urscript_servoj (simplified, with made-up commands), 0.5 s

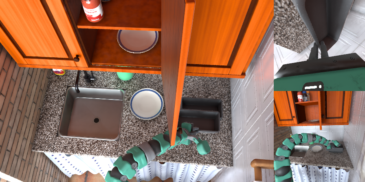R joints 47 3 -18 24 35 10 51, 534 -367 178, 45 -57 -69, 83 0 55, 10. Torso joints 183. Camera -39 -207 1844, 43 10 -90, 10 -99 -7
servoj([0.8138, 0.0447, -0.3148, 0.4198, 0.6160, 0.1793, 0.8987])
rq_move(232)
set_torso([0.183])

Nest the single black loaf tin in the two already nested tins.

servoj([1.0604, 0.1234, -0.4331, 0.2665, 0.5629, 0.2470, 1.1848])
rq_move(255)
